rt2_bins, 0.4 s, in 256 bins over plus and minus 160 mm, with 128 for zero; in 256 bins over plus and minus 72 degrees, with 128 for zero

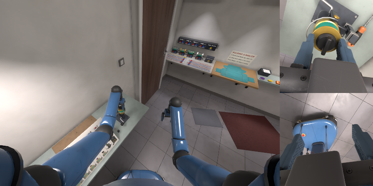R 508 -224 233, 0 0 -100, 0 -100 0, 94. L 629 192 218, 0 0 -100, 30 95 0, 45. Base. Camera 111 2 962, 69 2 -72, 2 -100 0

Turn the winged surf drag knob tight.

0 128 128 128 128 128 128 0 128 128 128 128 128 55 175 128 128 128
